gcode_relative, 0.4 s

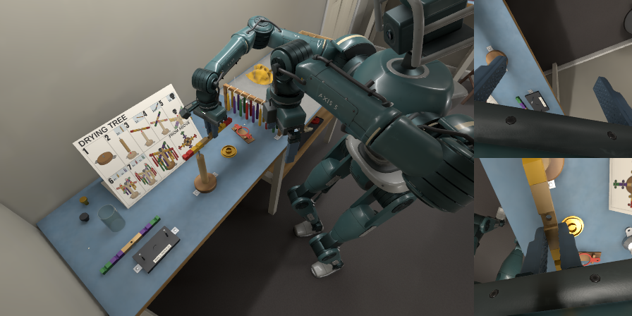R 543 -174 226, 0 0 -100, 59 -81 0, 15. L 409 79 397, 0 0 -100, 0 100 0, 110. Base. Camera 614 477 851, -15 -63 -76, -96 27 -3

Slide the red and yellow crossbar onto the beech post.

T1 G91 G1 X31.2 Y40.9 Z-0.6 A0.0 B0.0 C0.0 S0.4
